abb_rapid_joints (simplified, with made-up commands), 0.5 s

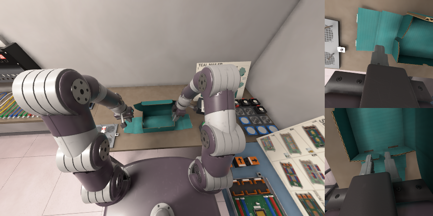R joints -1 25 12 112 25 35 -110, 415 -126 917, -3 24 -97, 100 0 -3, 27. L joints -1 22 -8 135 13 22 -10, 396 167 959, 16 -9 -98, 1 -100 9, 0. Torso joints 677. Base. Head -5 52. Camera 16 -6 1546, 61 -5 -79, -9 -100 0
T_ROB_R: MoveAbsJ [-1.4,25.1,12.5,111.6,25.3,34.6,-109.9], v10, fine, tool0;
T_ROB_R: g_MoveTo 26.9;
T_ROB_L: MoveAbsJ [-0.5,21.9,-8.1,135.2,13.1,22.2,-10.1], v10, fine, tool0;
T_ROB_L: g_MoveTo 0.0;
Set_torso [676.8];
Set_base [0.0,0.0,0.0];
Set_head [-4.9,52.0];

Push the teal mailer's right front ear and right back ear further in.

T_ROB_R: MoveAbsJ [-1.6,25.5,12.9,111.7,25.6,33.8,-110.1], v10, fine, tool0;
T_ROB_R: g_MoveTo 28.2;
T_ROB_L: MoveAbsJ [14.9,31.8,-4.6,126.9,24.1,21.8,-35.9], v200, fine, tool0;
T_ROB_L: g_MoveTo 0.3;
